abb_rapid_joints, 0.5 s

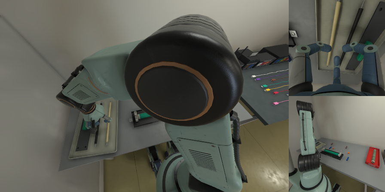R joints -52 20 102 -11 51 -7, 289 376 71, 0 0 -100, 42 91 0, 31, tips 0 -24 133, 20 12 133, -20 12 133. Torso joints 153. Base. Head -14 56. Camera 51 193 591, 54 -14 -83, -24 -97 0
MoveAbsJ [-51.7,20.4,101.9,-11.2,51.2,-6.8], vmax, fine, tool0;
g_MoveTo 30.8;
Set_thumb [0.0,-23.7,132.6];
Set_index [20.4,11.6,132.9];
Set_middle [-20.0,11.7,132.6];
Set_torso [152.6];
Set_base [0.0,0.0,0.0];
Set_head [-14.1,56.0];

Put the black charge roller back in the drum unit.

MoveAbsJ [-53.7,27.1,98.3,-11.9,48.2,-21.3], vmax, fine, tool0;
g_MoveTo 31.2;
Set_thumb [0.0,-23.6,132.1];
Set_index [20.6,11.8,133.0];
Set_middle [-20.5,11.5,133.3];
Set_base [-0.2,0.1,0.0];
